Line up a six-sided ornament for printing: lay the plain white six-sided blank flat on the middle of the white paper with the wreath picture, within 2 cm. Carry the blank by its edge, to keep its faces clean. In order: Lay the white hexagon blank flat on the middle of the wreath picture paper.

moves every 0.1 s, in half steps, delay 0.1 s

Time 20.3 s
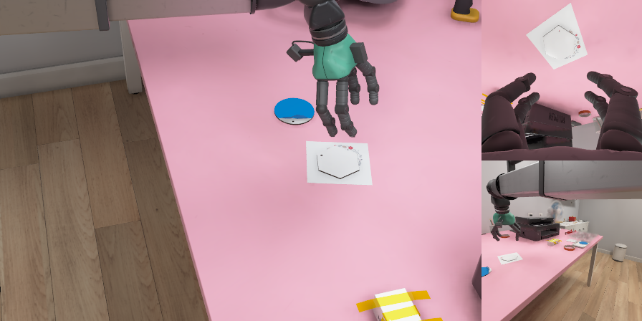C543 R549710503533593482548500588079t518452647i518547647m482547647r482453647e505653511

hold
hold
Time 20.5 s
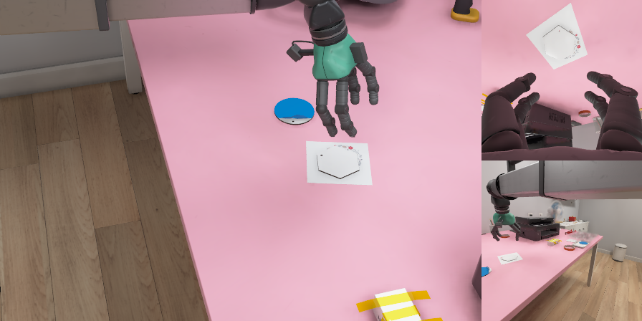C543 R549710503533593482548500588079t518452647i518547647m482547647r482453647e505653511

hold
hold
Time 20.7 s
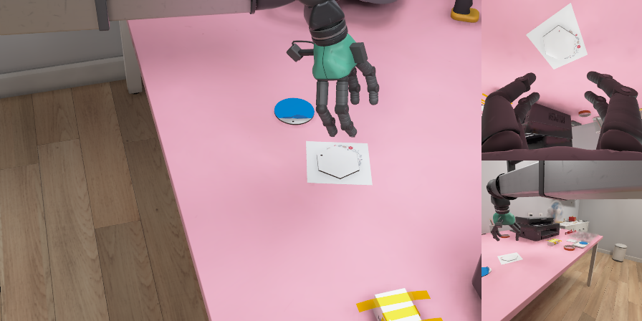C543 R549710503533593482548500588079t518452647i518547647m482547647r482453647e505653511

done
